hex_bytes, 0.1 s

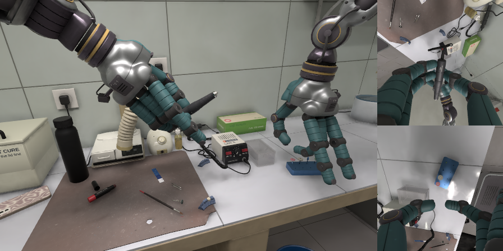R 326 337 597, -10 99 9, 32 12 -94, 26, tips 0 -28 208, 37 164 207, 0 26 211, -37 164 207. L -23 169 536, 66 67 34, -6 -40 91, 20, tips 0 24 232, 37 -20 234, 0 -24 233, -37 -124 232. Camera 1198, -2 38 93, 100 4 0

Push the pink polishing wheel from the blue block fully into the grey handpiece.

8687E18647C88277A0DF28008008008008008008008008008008008008027FF7FE7FF8007FFF9C800800800800800800800800800800800800
